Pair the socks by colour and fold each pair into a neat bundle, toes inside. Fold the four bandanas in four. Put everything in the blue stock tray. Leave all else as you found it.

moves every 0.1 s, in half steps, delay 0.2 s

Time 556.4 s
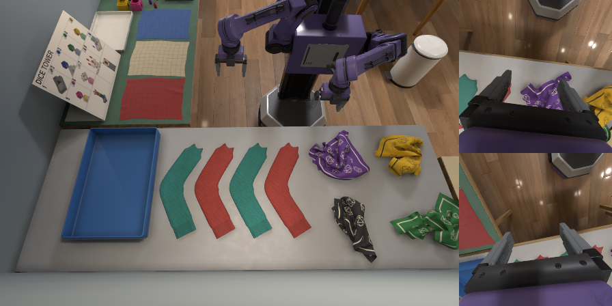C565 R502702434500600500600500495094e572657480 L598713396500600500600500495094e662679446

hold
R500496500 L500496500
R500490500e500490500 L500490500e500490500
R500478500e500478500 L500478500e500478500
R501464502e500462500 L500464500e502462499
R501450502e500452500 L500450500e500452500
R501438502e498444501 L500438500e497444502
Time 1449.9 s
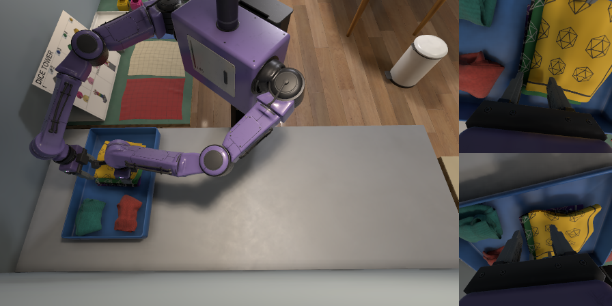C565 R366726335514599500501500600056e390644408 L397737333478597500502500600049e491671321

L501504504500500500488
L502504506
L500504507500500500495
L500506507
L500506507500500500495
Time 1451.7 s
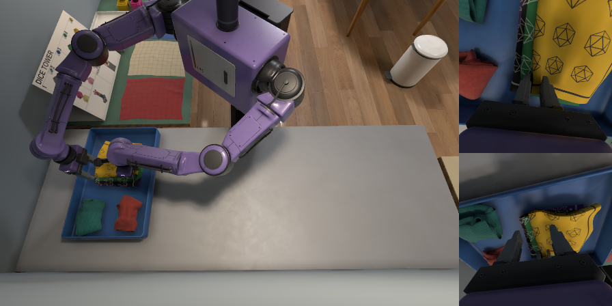C565 R366726335514599500501500600056e390644408 L397739336478597500502500600018e491672322

L501498502500498500495
L501496502
L501498502500500500496e501506502
L500498500
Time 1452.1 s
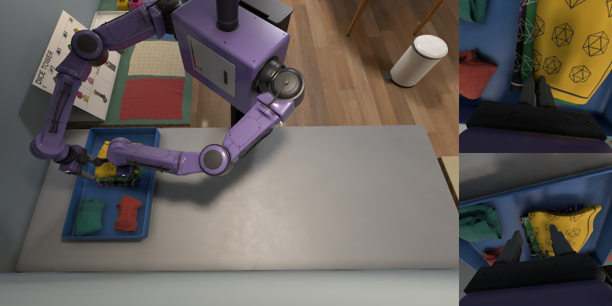C565 R366726335514599500501500600056e390644408 L397739336478597500501500600011e491672322

L501498502502500499495
L500496500500500500495
L500496500
hold
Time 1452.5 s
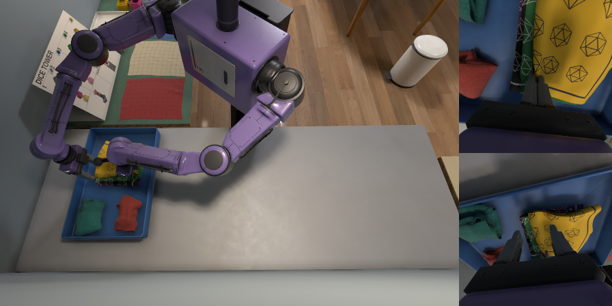C565 R366726335514599500501500600056e390644408 L397738336478598500501500600006e491672322

hold
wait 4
L501496502
L499490503
L501482504
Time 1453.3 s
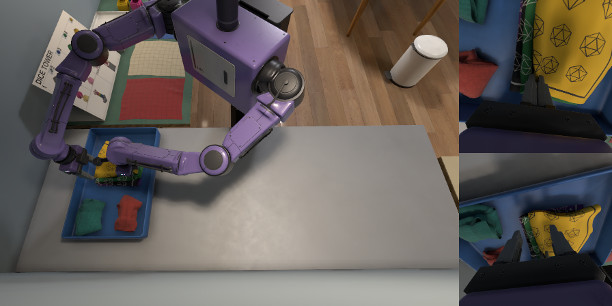C565 R366726335514599500501500600056e390644408 L397738336478597500502500600006e491672322

L501474504
L502470506
L502468506
L500468507
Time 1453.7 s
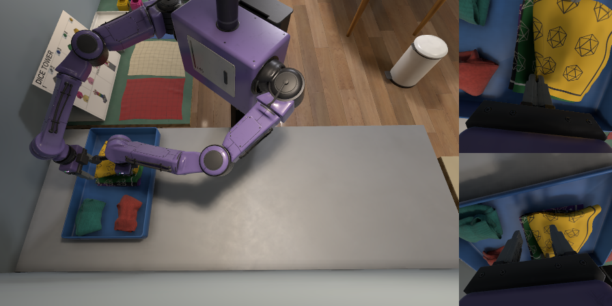C565 R366726335514599500501500600056e390644408 L397734337478597500502500600004e491671321

L500468507500500500490
L499474506
L501478504
hold
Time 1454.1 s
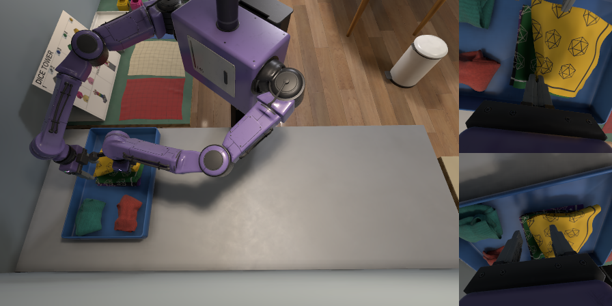C565 R366726335514599500501500600056e390644408 L397729338478597500502500600004e491668320

hold
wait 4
R504506499500496500500
R506512498500492500500
R510520498500488500500
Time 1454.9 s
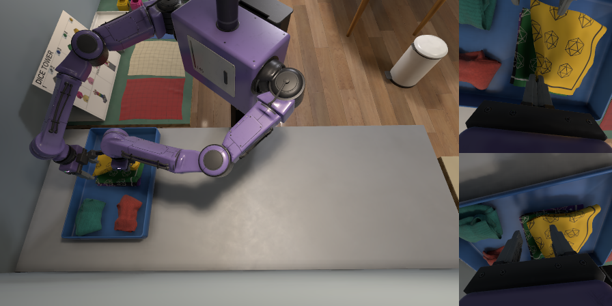C565 R366726335514599500501500600056e390644408 L397728338478597500502500600004e491667319

R512526496500486500500
R512532496500486500500
R512538496500488500500
R509538499500492500500
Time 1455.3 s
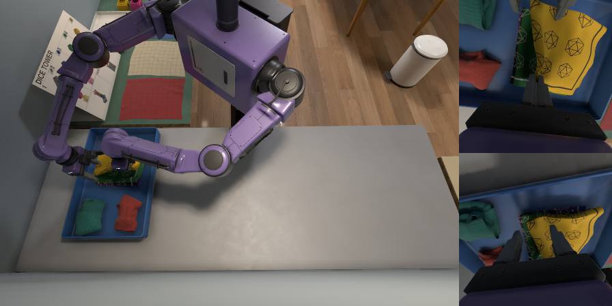C565 R367729334514599501495500600056e391646406 L397728338478597500502500600004e491667319

R508536497500494500500
R504532499
R502524499
R500516500
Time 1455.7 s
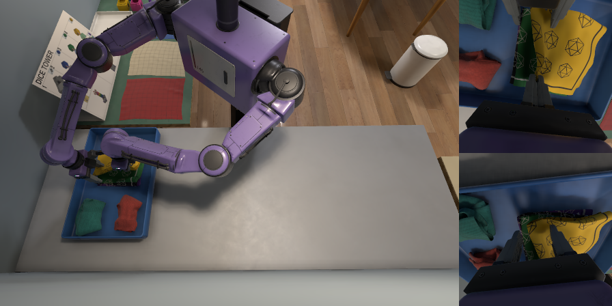C565 R369735334514599502490500599056e392650404 L397728338478597500502500600004e491667319

hold
hold
hold
hold
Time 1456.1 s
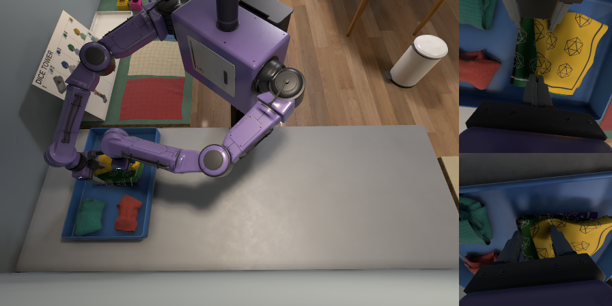C565 R369738334514599502489500599056e393651404 L397728338478597500502500600004e491667319

R501496502500500500492
R501494504500500500485
R500492507
R500494510500500500493
R500496510
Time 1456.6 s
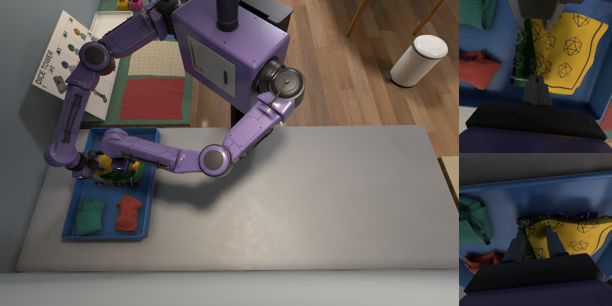C565 R369738334514599502489500599041e392650404 L397728338478597500502500600004e491667319

R500498510500500500493
R500498507
R500498507500500500493
R497498507e494502512
